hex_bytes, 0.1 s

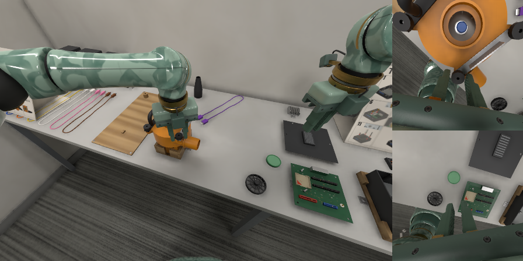R 302 275 263, 2 100 0, 99 -2 17, 14. L -54 349 294, 0 100 0, 96 0 27, 29. Base. Head 0 48. Camera 1294, 0 74 67, 100 0 0

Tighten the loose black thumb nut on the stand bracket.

800800800800800800DF98078037FF80080169DBC3800800800800800
